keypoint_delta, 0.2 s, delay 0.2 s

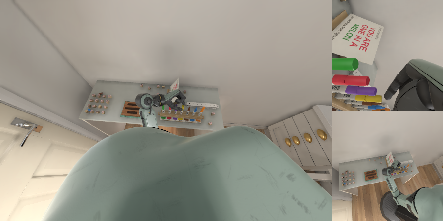R 99 600 353, 71 66 -24, 41 -11 90, 12, tips 19 34 148, 21 78 150, 8 52 83, -13 49 75. Base. Head -33 62. Camera 775, 0 88 47, 100 0 0

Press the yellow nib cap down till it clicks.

R492510492502500503499501495t500500500i500500500m500500504r500500504 B500500500
